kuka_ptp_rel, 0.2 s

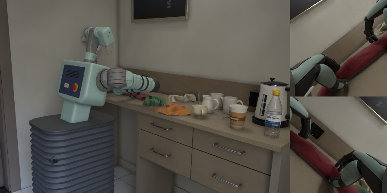R joints 92 20 -84 104 44 -123 152, 547 90 866, 62 12 -78, 79 -7 61, 28, tips 13 18 105, 17 61 106, 4 57 105. L joints 44 80 -47 129 6 -52 112, 560 231 862, 58 -23 -78, -79 7 -61, 20, tips 13 -21 104, 18 -57 106, 4 -51 106. Torso joints 146. Base. Camera -797 -1386 1259, 68 70 -20, 72 -70 2

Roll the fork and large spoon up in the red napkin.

R: PTP_REL {A1 -0.15, A2 -0.03, A3 -0.11, A4 -0.05, A5 -0.21, A6 0.06, A7 0.04}
R: GRIP(20.2)
R: SET_thumb({thumb_x 0.0, thumb_y 2.2, thumb_z 0.0})
R: SET_index({index_x 0.0, index_y -3.3, index_z 0.0})
R: SET_middle({middle_x 0.0, middle_y -2.9, middle_z 0.0})
L: PTP_REL {A1 -0.13, A2 -0.32, A3 -0.06, A4 -0.26, A5 -0.32, A6 0.09, A7 -0.05}
L: GRIP(10.9)
L: SET_thumb({thumb_x 0.3, thumb_y -2.7, thumb_z -0.1})
L: SET_index({index_x 0.0, index_y 4.1, index_z -1.0})
L: SET_middle({middle_x 0.0, middle_y 3.3, middle_z -0.8})
